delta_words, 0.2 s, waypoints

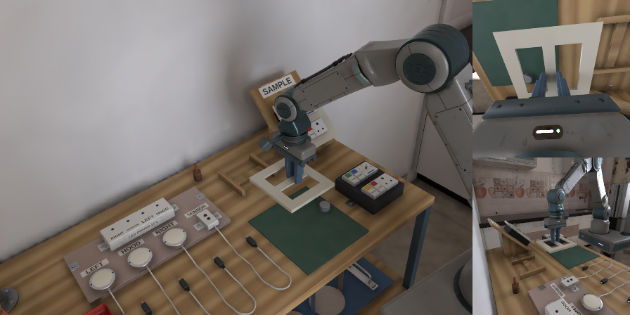R 81 794 933, -1 100 1, -60 -1 80, 20. Base. Camera 886, -6 61 79, 100 9 0

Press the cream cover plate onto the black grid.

R right 51 near 16 tipaway 0 close 8 B500500500
